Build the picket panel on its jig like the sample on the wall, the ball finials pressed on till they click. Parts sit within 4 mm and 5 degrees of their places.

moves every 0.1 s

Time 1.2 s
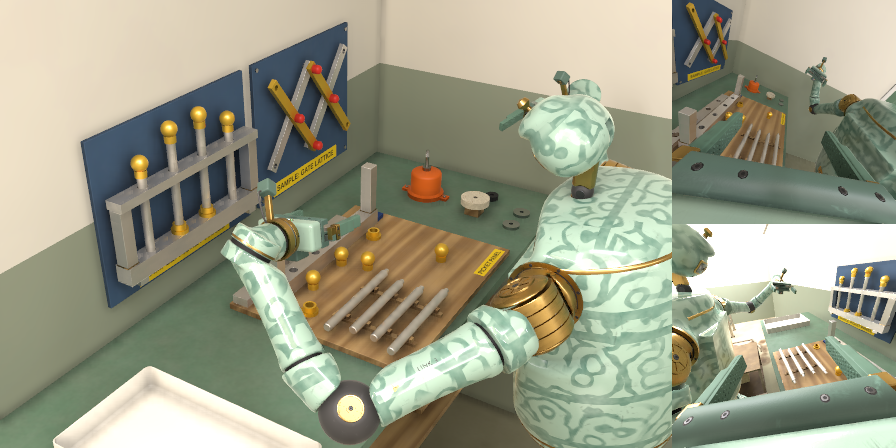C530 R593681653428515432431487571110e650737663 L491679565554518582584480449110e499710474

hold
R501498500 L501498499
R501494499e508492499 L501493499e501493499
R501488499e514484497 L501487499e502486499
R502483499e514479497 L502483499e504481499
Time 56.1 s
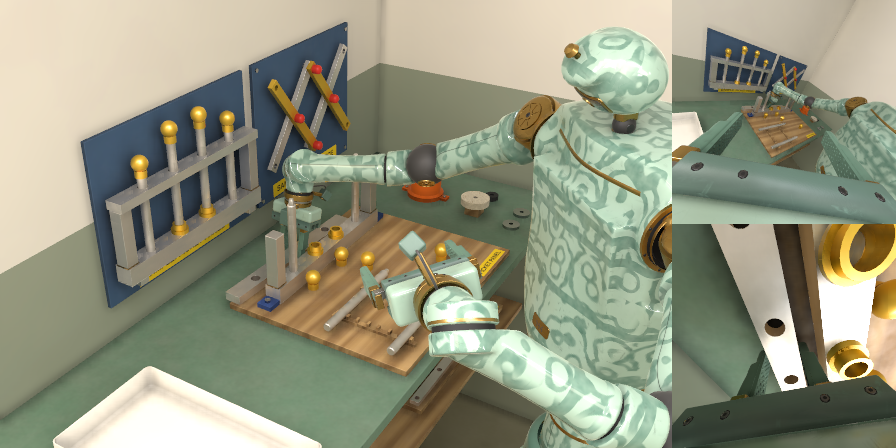C530 R466761663488598483582500443039e543698658 L518650484479518596595480524110e592676429

R500498500 L501498500
R500493500e500493498 L501493500e501493501
R500485500e499485497 L501486500e501485502
R501478500e500479497 L502480500e501479502
R502473500e501478499 L503476500e501477502
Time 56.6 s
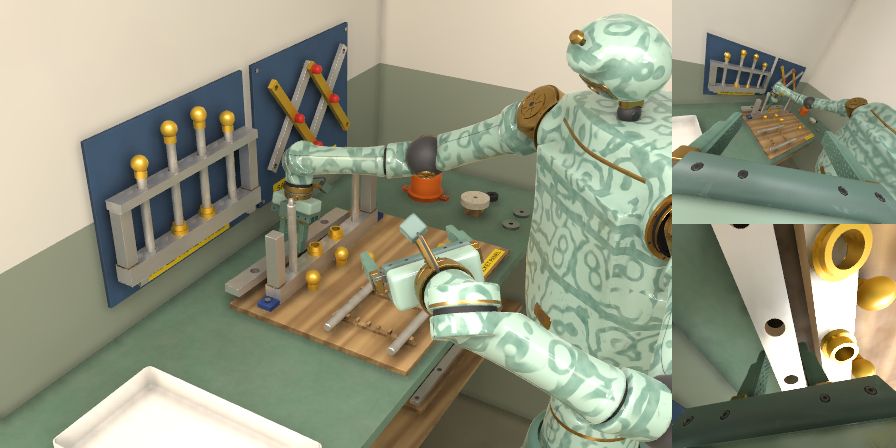C530 R466755663488598483582500443039e543693657 L518643484479518596595480524110e593670430

R500472500e501477499 L502475500e500477502
R500476500e500479498 L500478500e500479502
R501481499e500481497 L500482500e500481502
R500480499e500480497 L501481500e501480502
R501480500e499479497 L501482500e501481502
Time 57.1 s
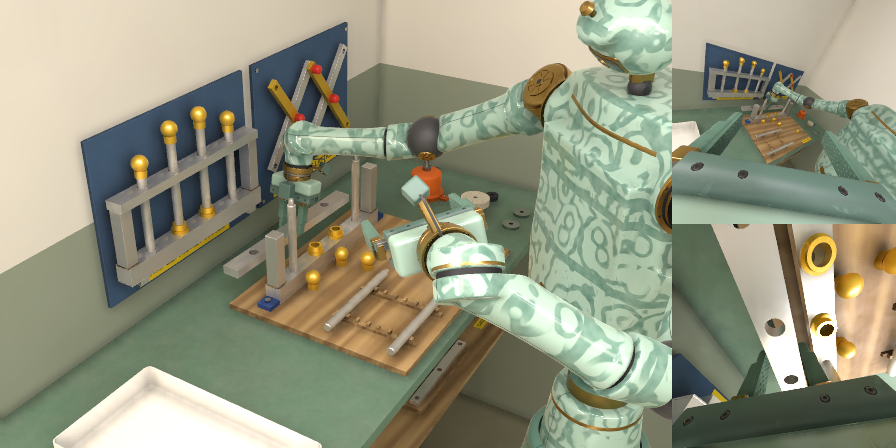C530 R466743663488598483582500443039e543681656 L518632484479518596595480524110e593658431

R501479500e499478497 L501481499e501480502
R500479500e499478496 L501480499e501479502
R500480500e499478496 L501480500e501479502
R501479500e499478497 L500480500e501479502
R501478500e499477497 L500480500e501479502
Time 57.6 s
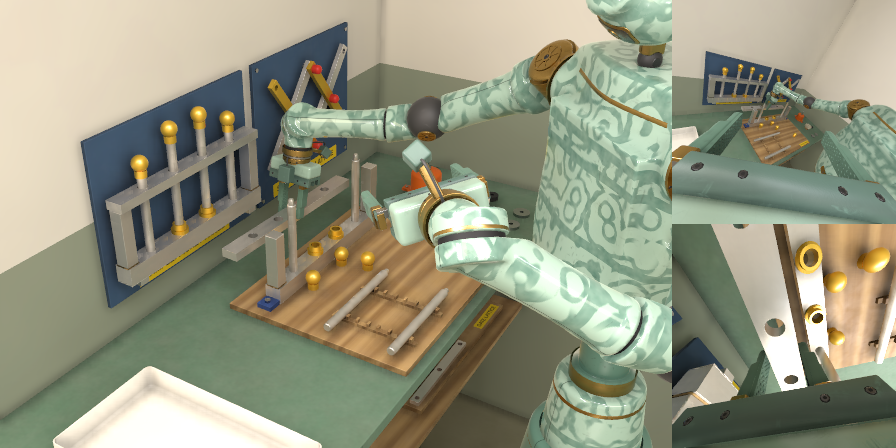C530 R466732663488598483582500443039e542669654 L518621484479518596595480524110e593647432

R501478500e499477497 L501479500e501478501
R501479500e498478496 L501480499e501479501
R501482500e497477495 L500484499e501480501
R501488499e496480495 L500490500e502485501
Re497491497
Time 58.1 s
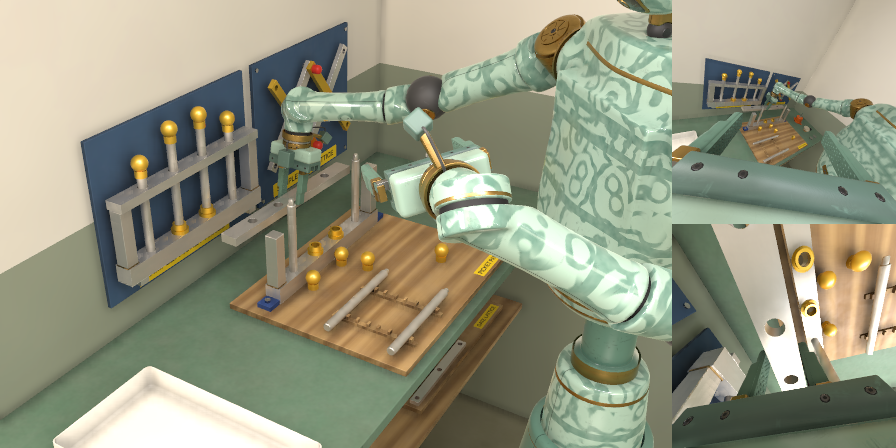C530 R466724663488598483582500443039e541657652 L518613484479518596595480524110e594636433

R500498500
hold
hold
hold
R505488507500499500500
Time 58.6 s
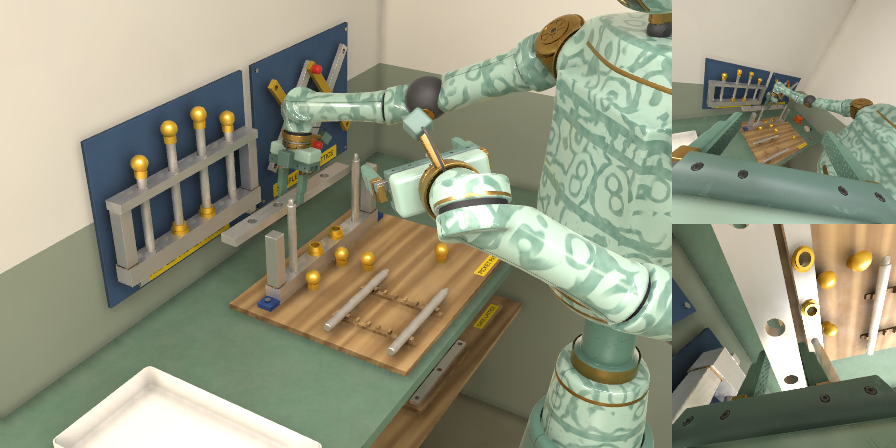C530 R466724663488598483582500443039e541657651 L518613484479518596595480524110e594636433

R510479515
R514471519499498500500
R516465518499498500500
R519463511500498500500
R522466502
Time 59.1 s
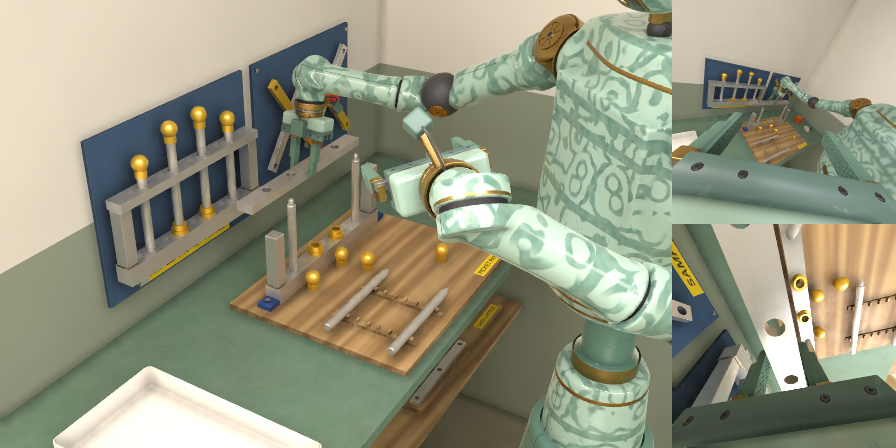C530 R475707671488598482584500446039e550659662 L518613484479518596595480524110e594636433

R524474494
R525484488499499500500
R522495487
R517501490
R510502493
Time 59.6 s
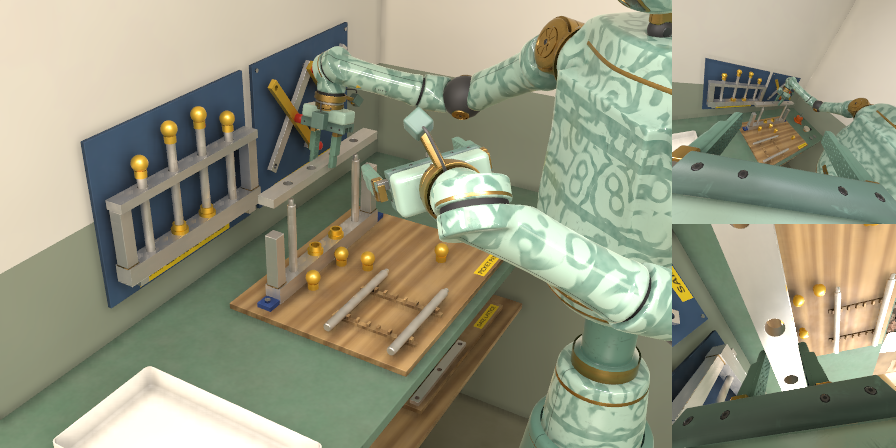C530 R486703666488598482585500447039e562663669 L518613484479518596595480524110e594636433

R505502496
hold
hold
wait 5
R501498499
hold
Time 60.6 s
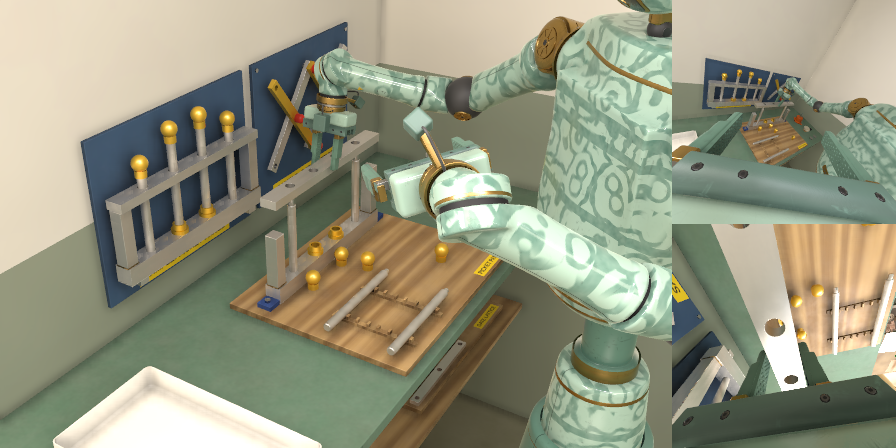C530 R486704665489598481585500447039e564664670 L518613484479518596595480524110e594636433

hold
hold
R501502500
R502505499500500499500
R502506499
R501506499
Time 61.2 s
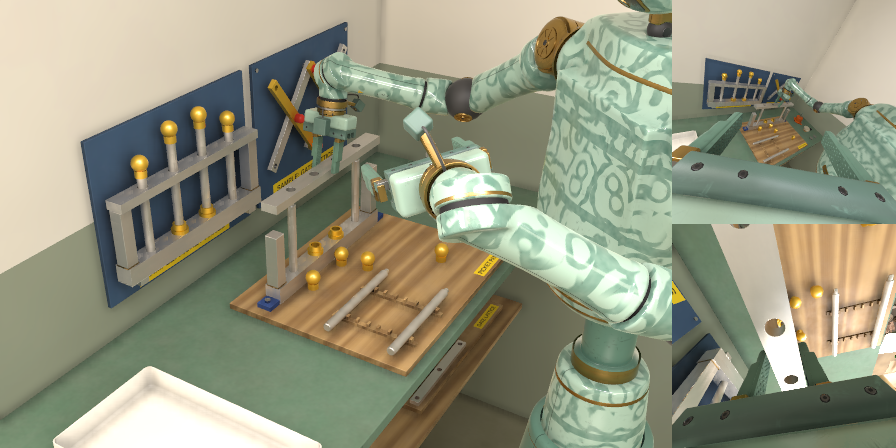C530 R487706665490598481585499447039e564664669 L518613484479518596595480524110e594636433

R501507500
R501507500
R501507500
R501508500
R500509500
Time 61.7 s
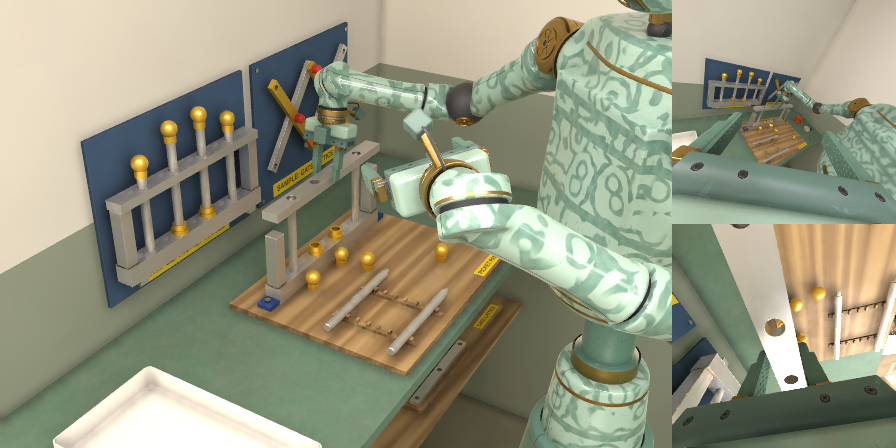C530 R487711665490598481585499447039e564666668 L518613484479518596595480524110e594636433

R500511500
R501511500501500500500
R501511500
R501510499
R501508499
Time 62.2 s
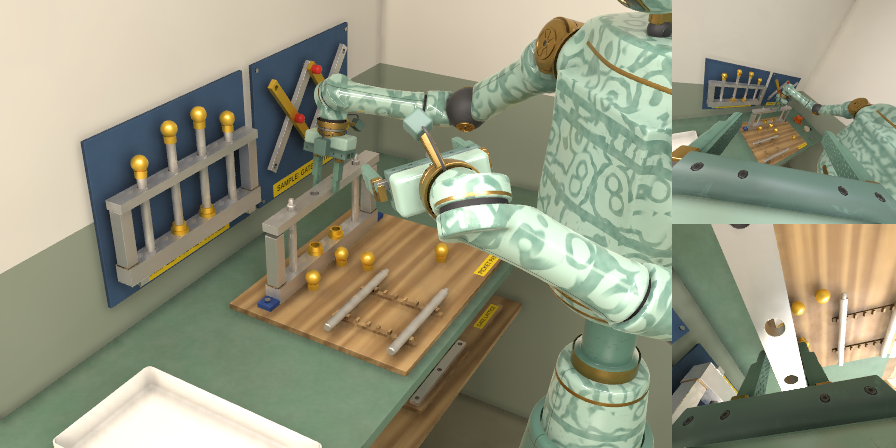C530 R487718665490598482585499447039e564669666 L518613484479518596595480524110e594636433

R501505500
R500503501
hold
R501499500
hold
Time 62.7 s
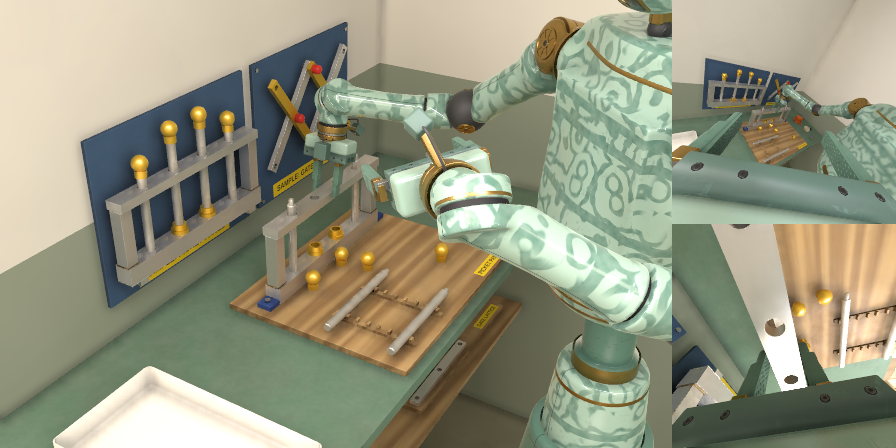C530 R487720665489598482585499447039e564669665 L518613484479518596595480524110e594636433

hold
R501500500500500500520
hold
hold
hold
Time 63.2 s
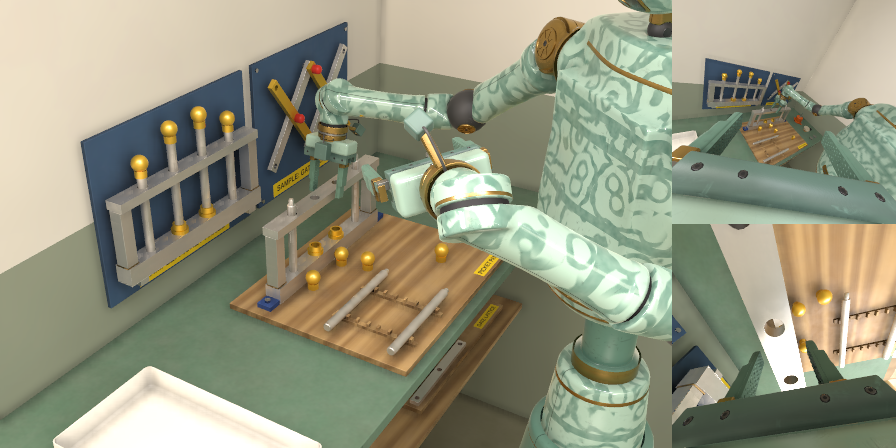C530 R487720665489598482585499447059e565669665 L518613484479518596595480524110e594636433

R500498500
R502490499499500500500
R505482497497500502500
R512480492493500505500
R520484485489500507476e530510509 L501499500
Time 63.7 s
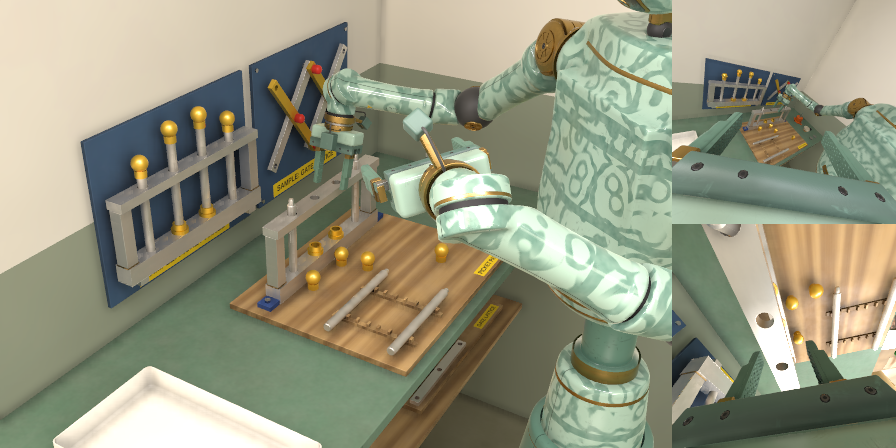C530 R491713662484595475585500447054e569669669 L518613484479518596595480524110e594636433

R528496480486500509500e541520502
R534510477484500510500e549527492
R535523477484500509500e548530481
R533533478485500508500
R529538479487500508500
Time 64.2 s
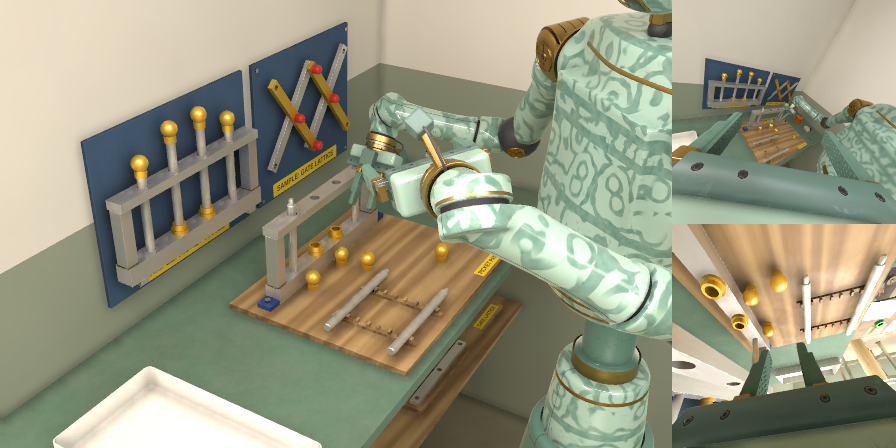C530 R508723650469581450585499447035e593683662 L518613484479518596595480524110e594636433

R526540479490500507500
R522542479492500505500e521519467
R518542480494500504500e513516468
R512537483496500502500e506511475
R507531485497500501500e500508481
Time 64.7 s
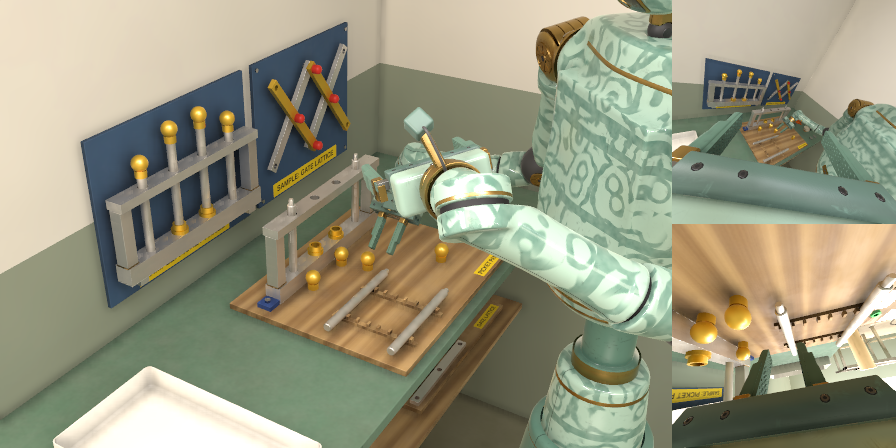C530 R518745640463571440585499447035e604693646 L518613484479518596595480524110e594636433

R502519491
R500510496
R500504498
R500502499
hold
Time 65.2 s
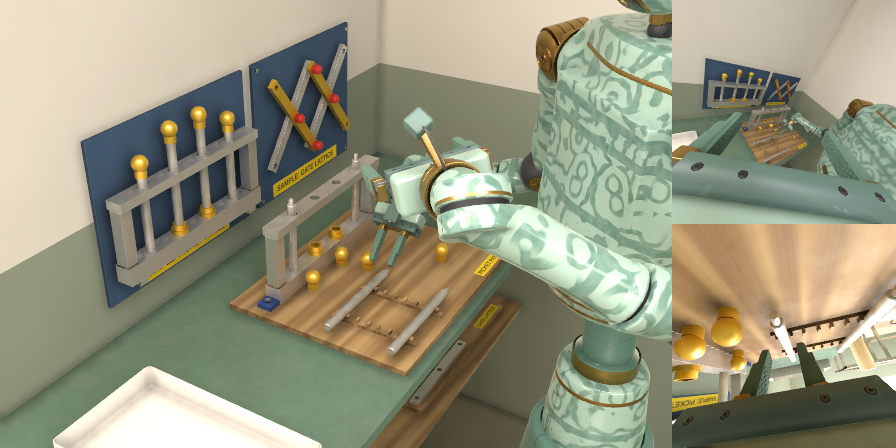C530 R518750638463570440585499447035e603694642 L518613484479518596595480524110e594636433

hold
hold
R498505497
R495512493
R494516491501500501500
R494518491
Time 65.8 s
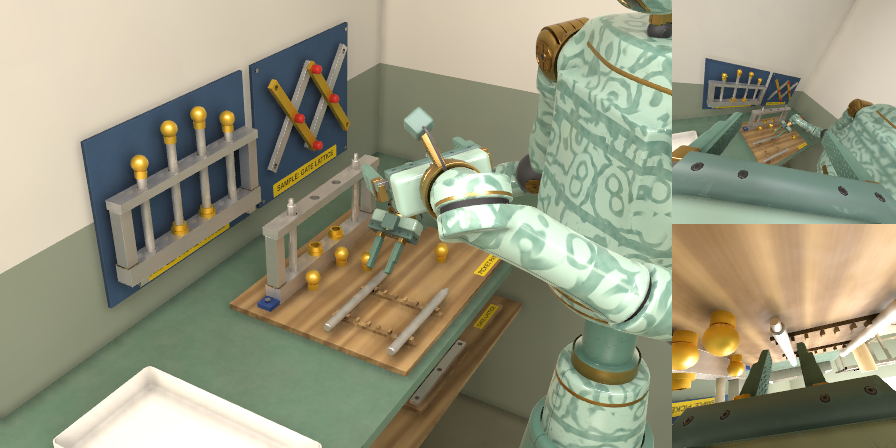C530 R516754635462570440585500447035e600695640 L518613484479518596595480524110e594636433

R495516493
R498513496
R499509498
R499505499
hold
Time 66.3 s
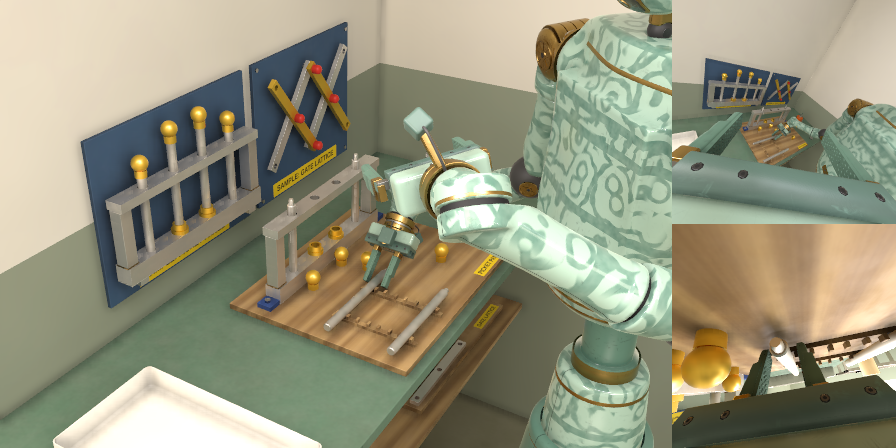C530 R515761633462571440585500447035e596695638 L518613484479518596595480524110e594636433

R500500500
R501500500500500500464
hold
hold
hold
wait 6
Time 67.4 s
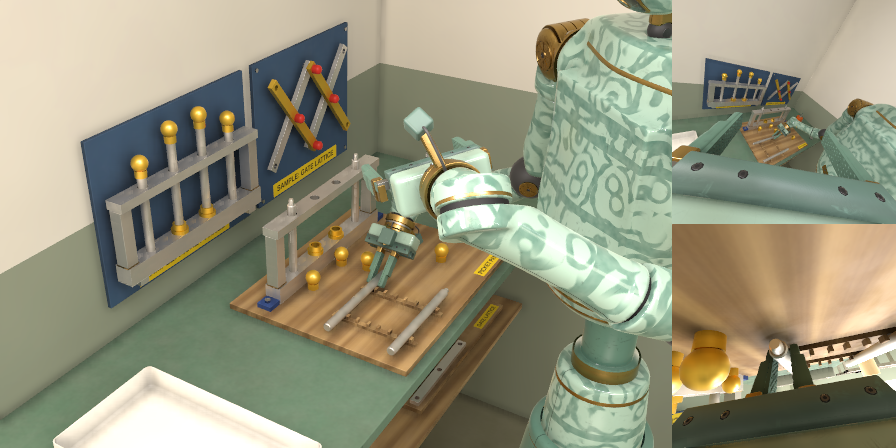C530 R515761633462571440585500447018e597695638 L518613484479518596595480524110e594636433

R499500501
hold
hold
hold
R498488501501499500500
R497475502504497501500
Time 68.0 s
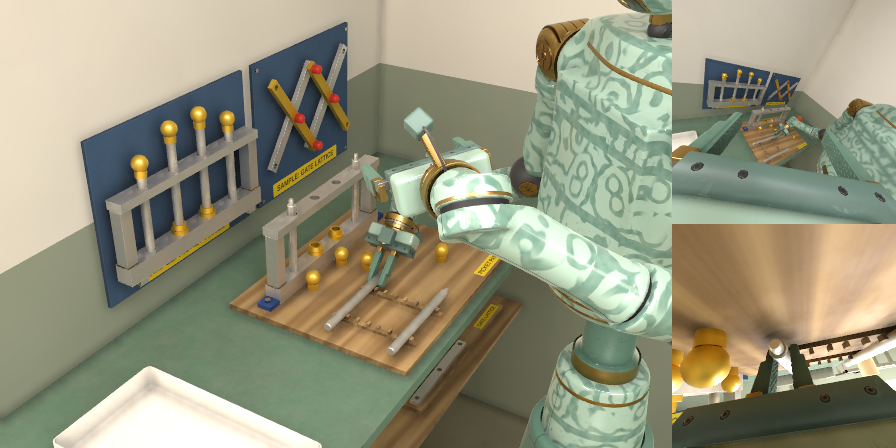C530 R514759633463571440585500448018e597695639 L518613484479518596595480524110e594636433

R497465503509493503500e510498506
R496458505513489505500e507497510
R492455507517485506500
R489454508521482507500
R488454509522481508500
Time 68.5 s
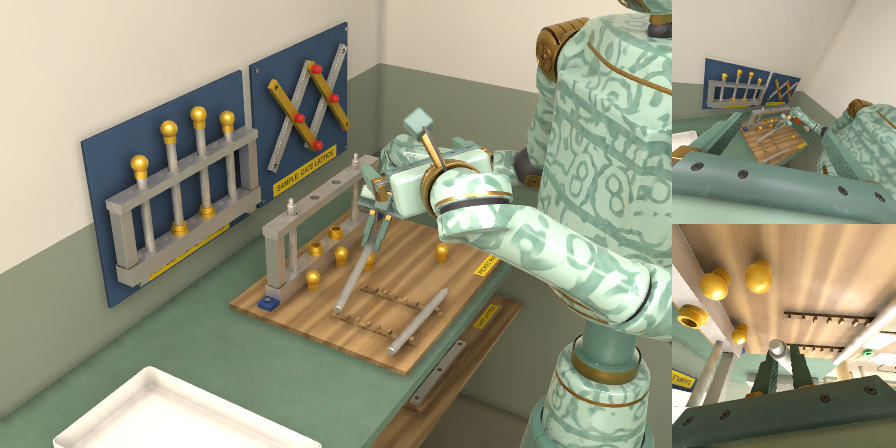C530 R511737636468584455594521472018e599692647 L518613484479518596595480524110e594636433

R488454510522481508500e487489523
R487453510522481507500e483487522
R486452511523481508500e480484524
R485453511522481508500e479482524
R484454511522481507500e477480523
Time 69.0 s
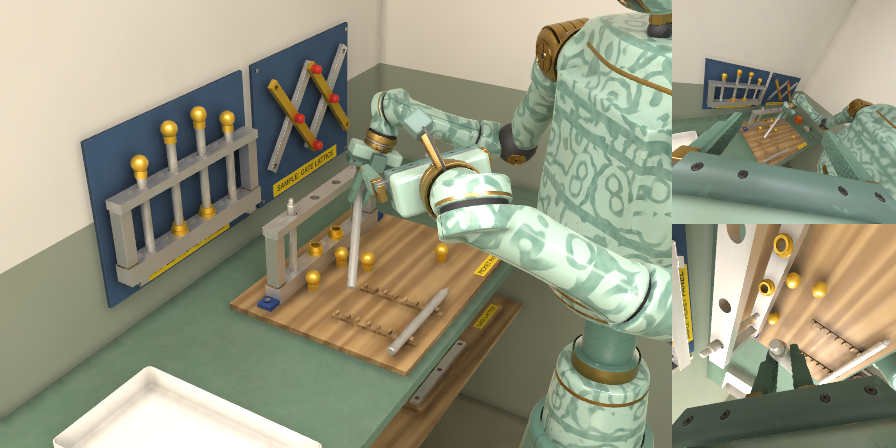C530 R503711642466592483591537521018e590684660 L518613484479518596595480524110e594636433

R483452511523481507500e476478522
R483452511522482508500e477477520
R483453511522482508500e478477518
R482452512523481508500e478477515
R480452512523481508500e480477513
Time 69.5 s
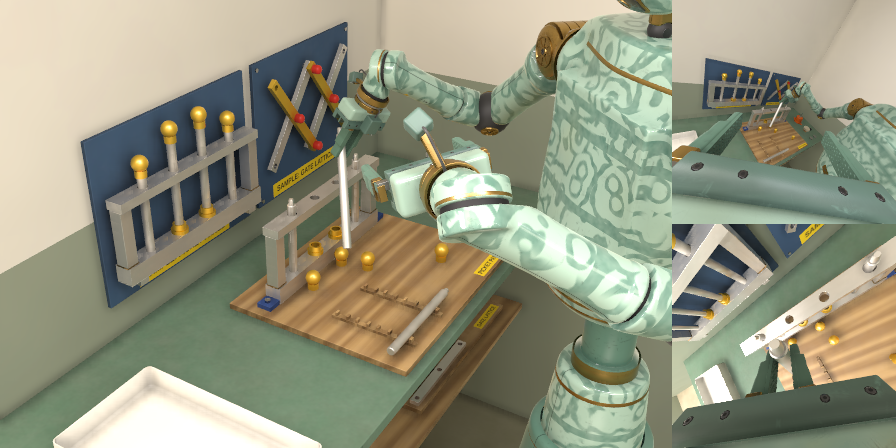C530 R494685648453588510569529566018e576671671 L518613484479518596595480524110e594636433

R479454512522481508500e482478510
R478458512521482507500e485482507
R477463512520483507500e488486505
R481476510516487506500
R486489508512491504500
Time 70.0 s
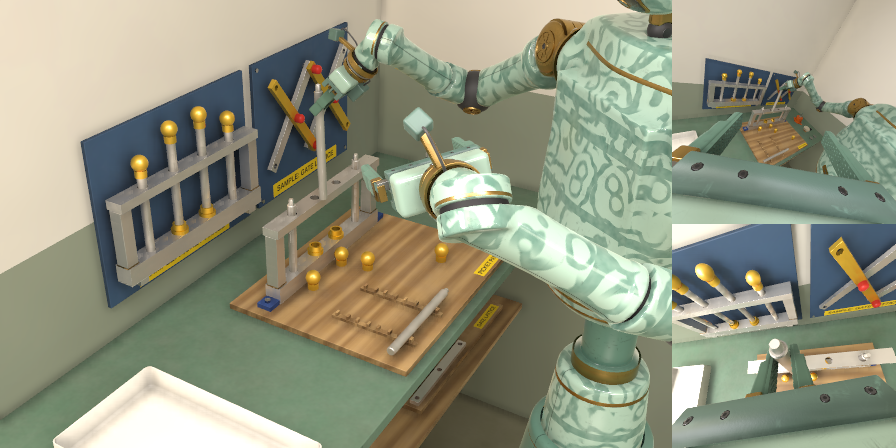C530 R482665654437574524541505591018e569662675 L518613484479518596595480524110e594636433

R492497505506495503500
R497501502
R500502500
R501502500500500500500
hold
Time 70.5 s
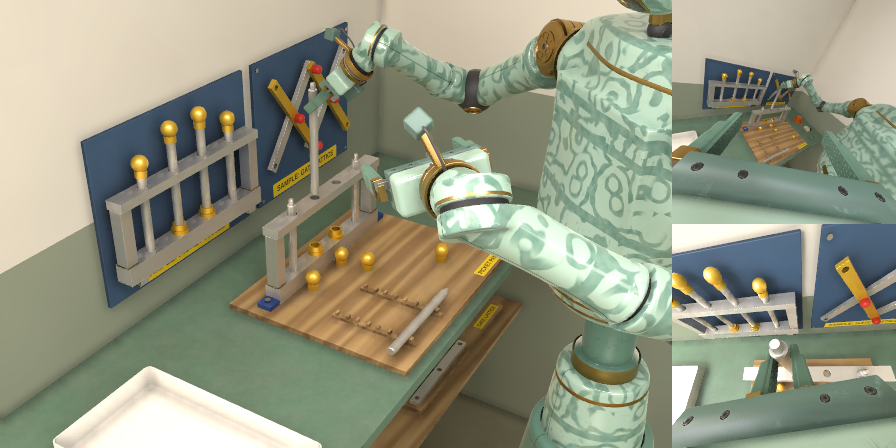C530 R479665656434571525536501593018e569662675 L518613484479518596595480524110e594636433

hold
hold
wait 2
R500501500
R500503500
R500504500
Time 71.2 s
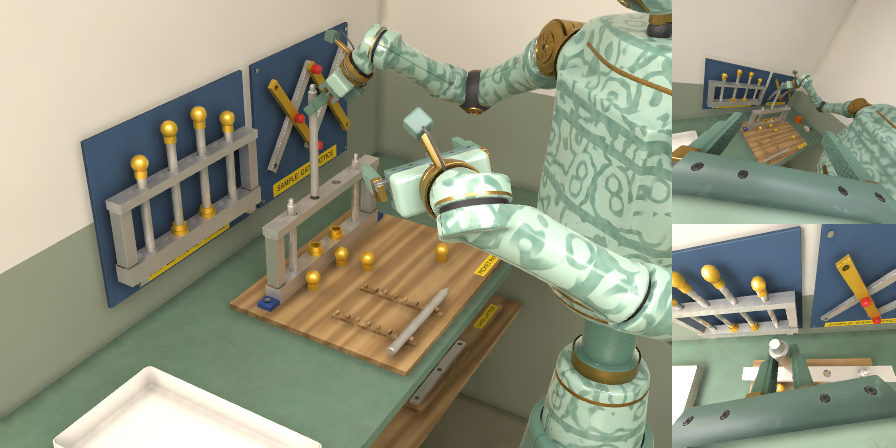C530 R479666656434571525536501593018e570662675 L518613484479518596595480524110e594636433

R500504500500501500500
R500504499
R501503499
R501503500
R501503500
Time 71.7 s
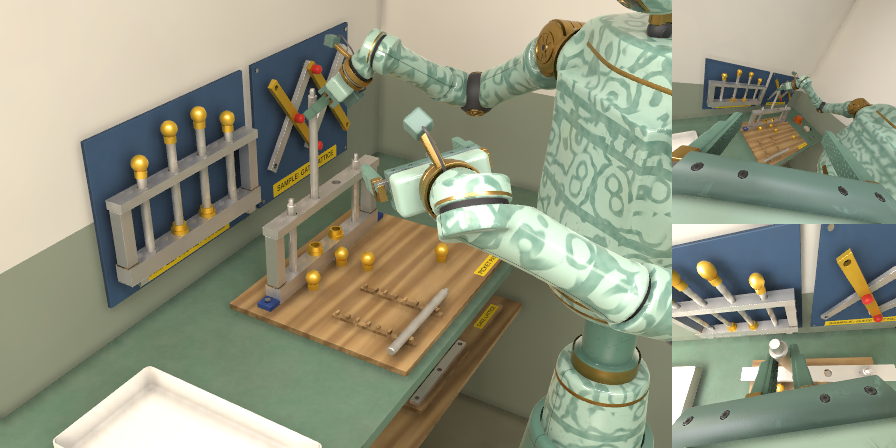C530 R479668656434571526537501593018e570663674 L518613484479518596595480524110e594636433

hold
hold
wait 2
R500509500e504507497
R500520501e509511496
R500529501e512512497
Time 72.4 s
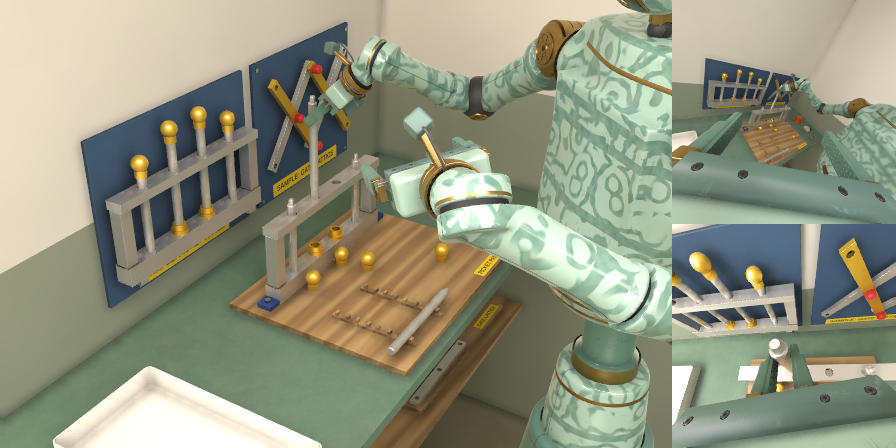C530 R479673656434571526537501593018e572666673 L518613484479518596595480524110e594636433

R501534501e514512497
R501536501e514511496
R501535500e513510496
R501530500e510509497
R501524500e507507497
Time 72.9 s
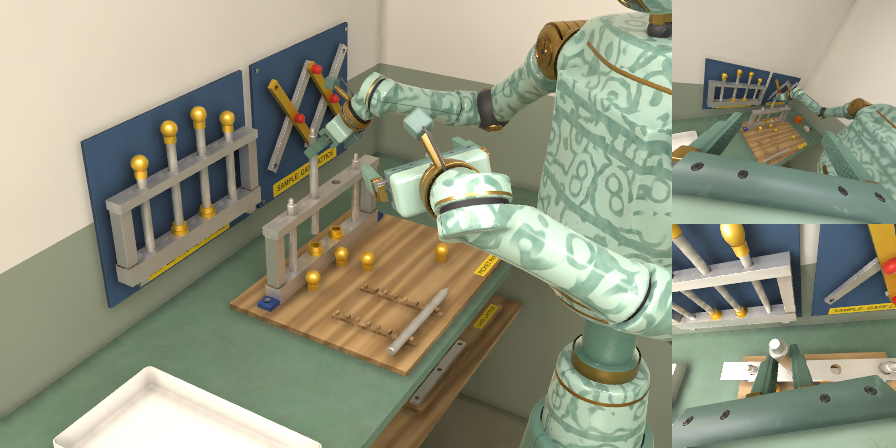C530 R479692656434571526537501593018e579672671 L518613484479518596595480524110e594636433

R501515500
R501506500
R501503500
hold
hold
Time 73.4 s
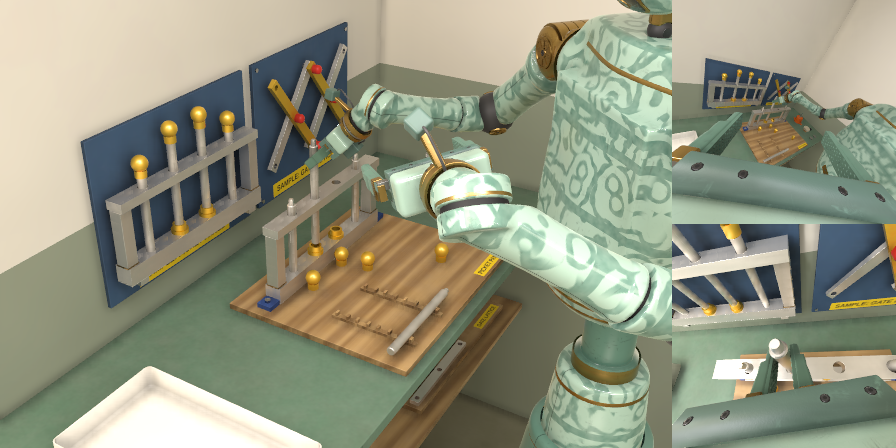C530 R479697656434571526537501593018e580673671 L518613484479518596595480524110e594636433

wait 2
R501500500
R501502501
R500504501
R500504500
R501504500
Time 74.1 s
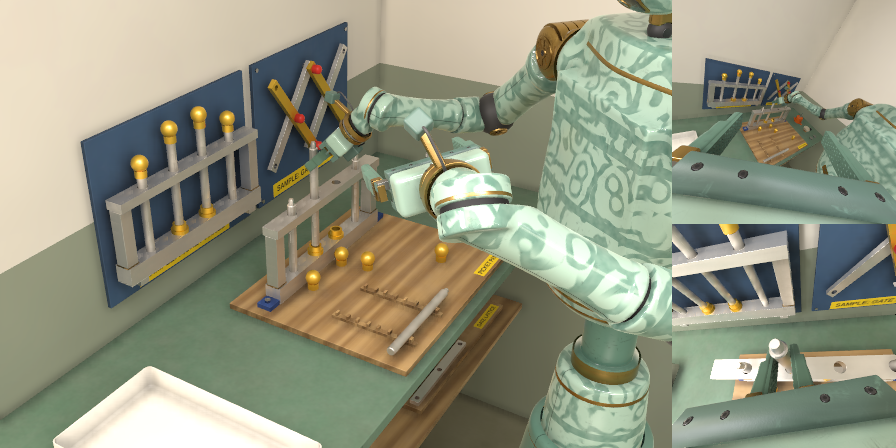C530 R479699656434571526537501593018e580673671 L518613484479518596595480524110e594636433

R501504500
R501504500
R501504500
R500504500
R500504500
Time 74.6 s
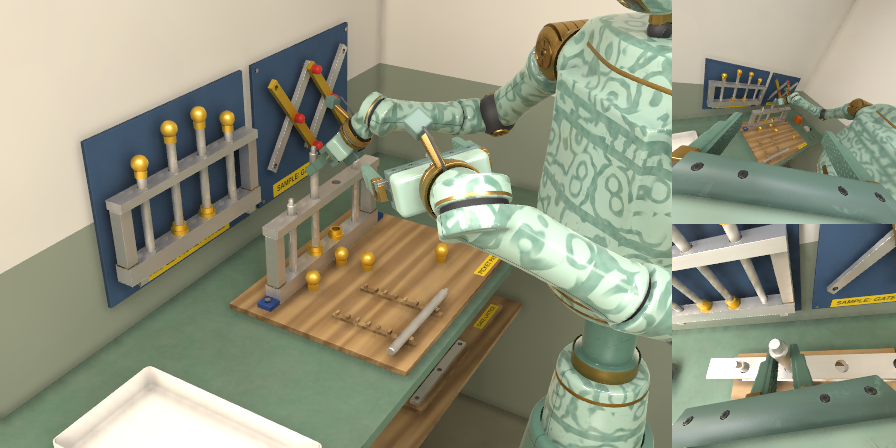C530 R479701656434571526537501593018e581673670 L518613484479518596595480524110e594636433

R501504500
R501505500
R501505500
R501504500
R500504500
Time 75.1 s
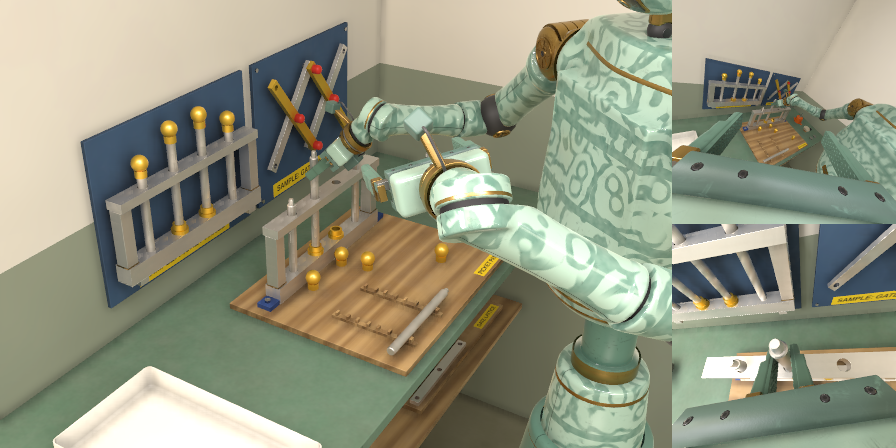C530 R479704656434571526537501593018e582674670 L518613484479518596595480524110e594636433

R500503500
R501502500
hold
hold
hold
R500503500
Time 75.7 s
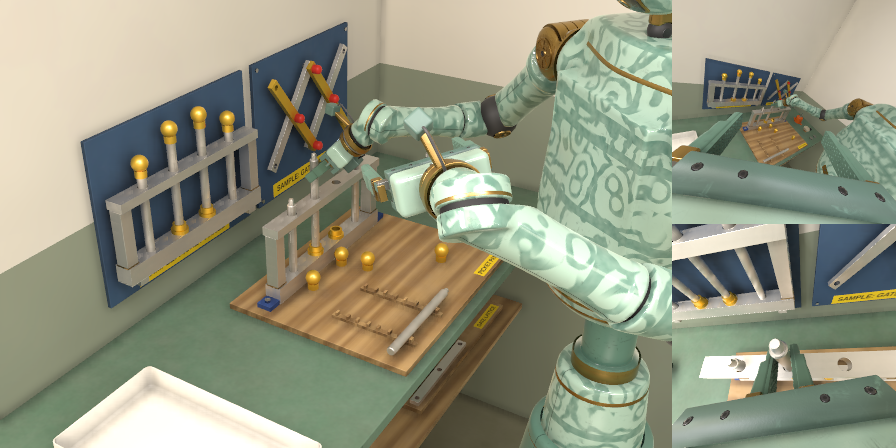C530 R479705656434571526537501593018e582674670 L518613484479518596595480524110e594636433

R500508500
R501511500
R501512500e504505496
R501512500e504505496
R501510500e503503497
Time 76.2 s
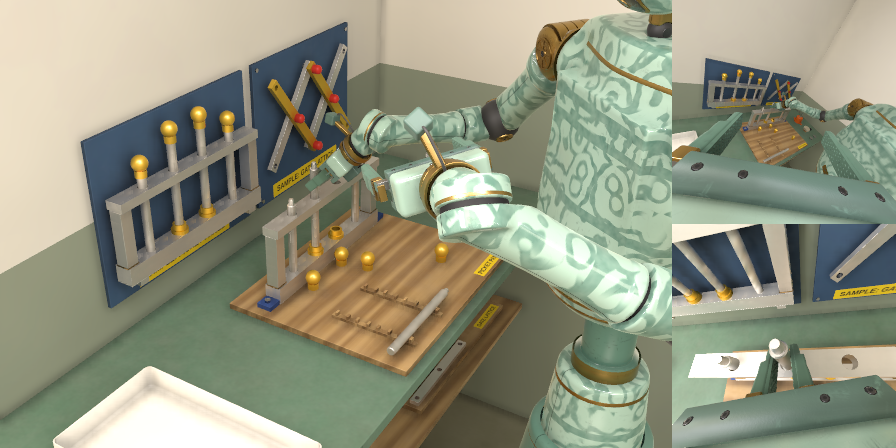C530 R479711656434571526537501593018e583676668 L518613484479518596595480524110e594636433

R501506500
R500503500
hold
hold
hold
R501500500500500501522
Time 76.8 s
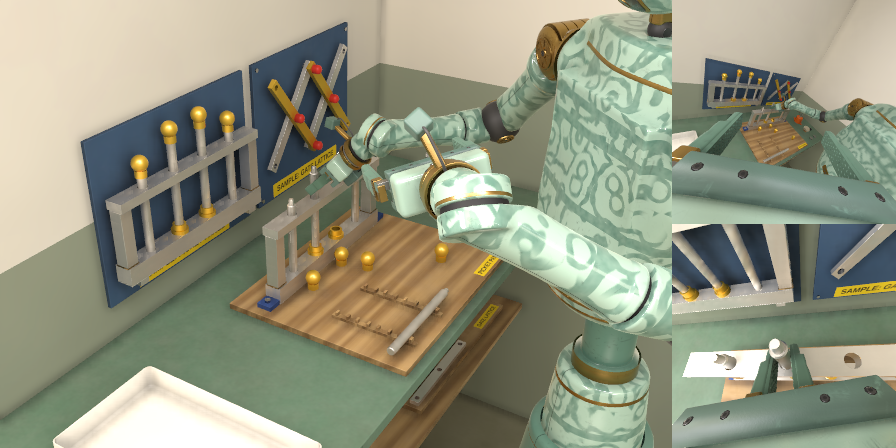C530 R479713656434571526537501593018e583676668 L518613484479518596595480524110e594636433

hold
R500500500
hold
R504498498
R511496496499500499500
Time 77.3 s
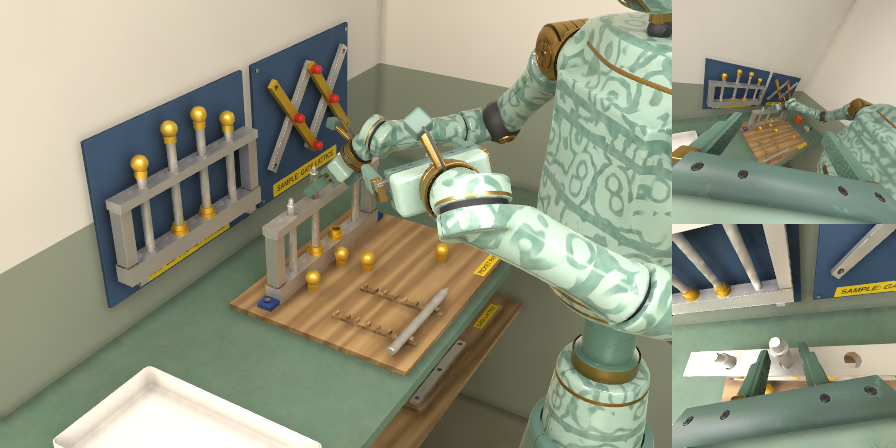C530 R480713656433570526537502593040e584677668 L518613484479518596595480524110e594636433

R519496493496502499500
R525499492493506498500
R529506490488510496500
R532512489483513494500
R532516489480516493500e519515486
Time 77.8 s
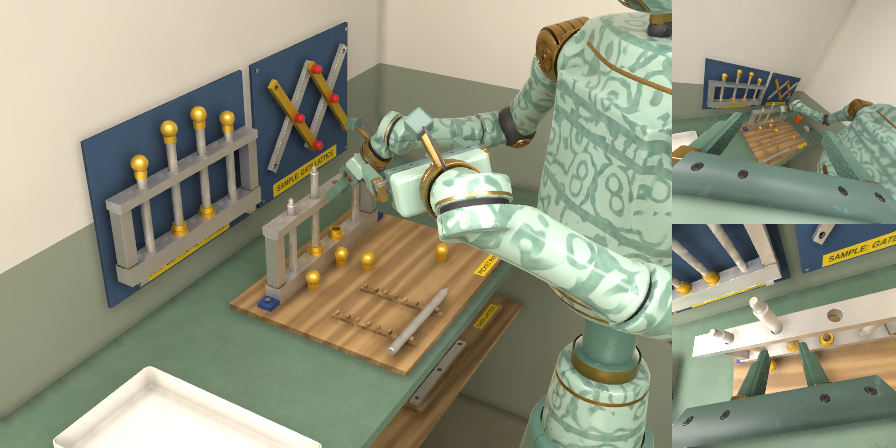C530 R494715651441578520550515585040e593679667 L518613484479518596595480524110e594636433

R532519489479518493500e520516483
R532520488478518493496e520513484
R531519487478517493500e521510485
R531519487478517493500
R531518486478518492500
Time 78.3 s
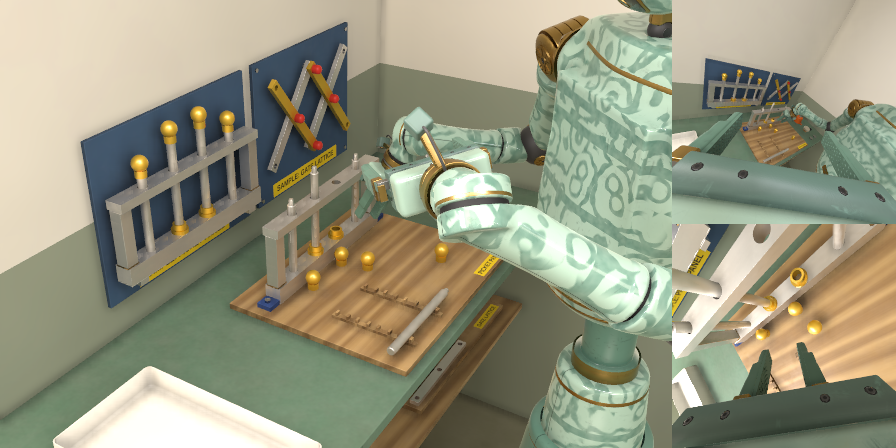C530 R511725644457590502577536552036e605686658 L518613484479518596595480524110e594636433

R531518485478517492500
R530518485479517493500
R530518485478518493500e525505484
R529517484478517493500e524504483
R529516483478517493500e524501484
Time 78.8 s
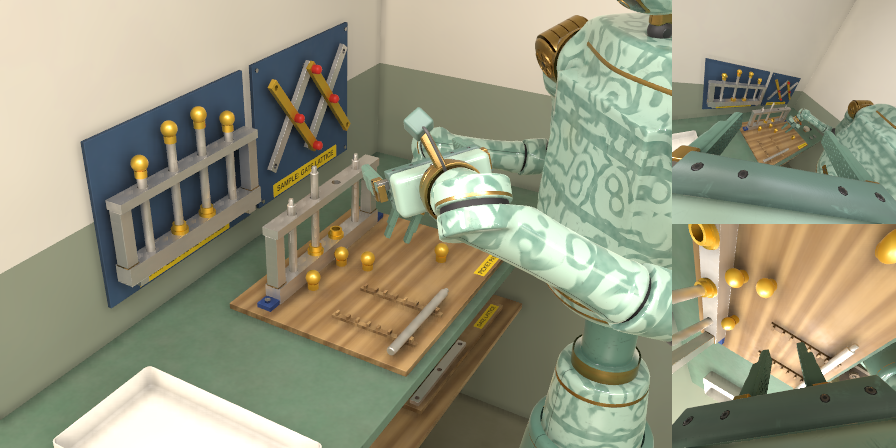C530 R528735636467591475593536507036e618689650 L518613484479518596595480524110e594636433

R528515483479517493500e524500484
R528515483478517493500e524499483
R528515482478517493500e524498481
R527514481479517493500e522498481
R525513480480516493500e520498480
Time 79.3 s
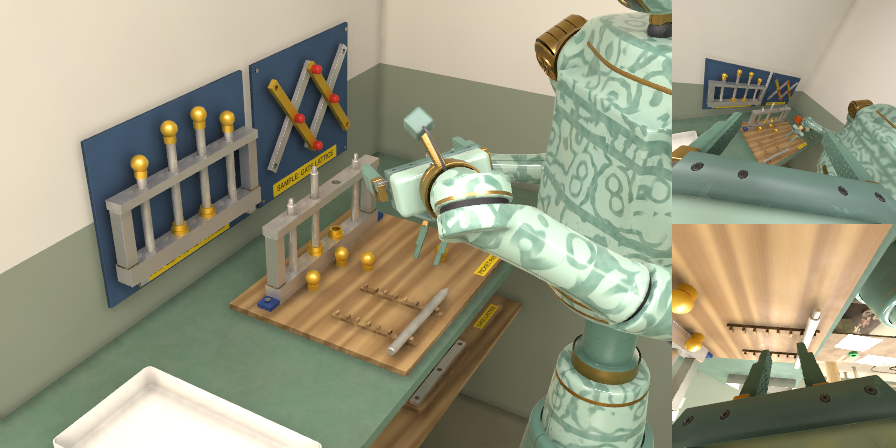C530 R543743626466580450592516464036e632688640 L518613484479518596595480524110e594636433

R520513481482514494500
R513512483487510496500
R507510488492506497500
R503507493496503499500
R500504497
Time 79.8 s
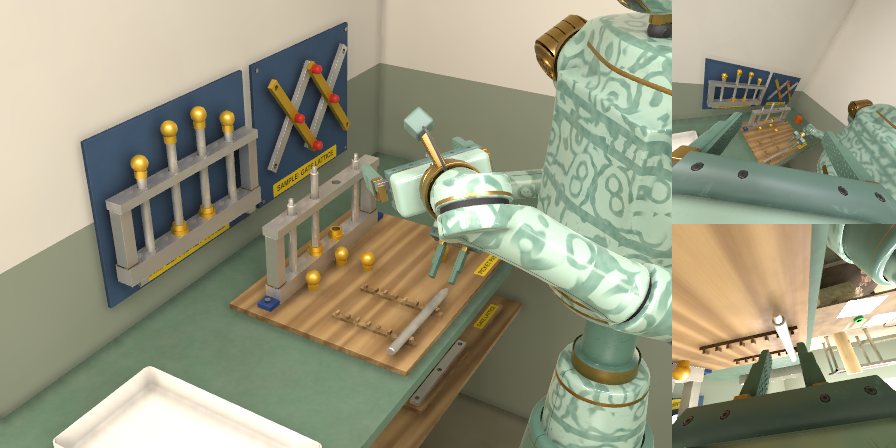C530 R550749619462570440585500447036e637688633 L518613484479518596595480524110e594636433

R500502499500500500500
hold
R500500500
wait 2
R498506497
R495512493
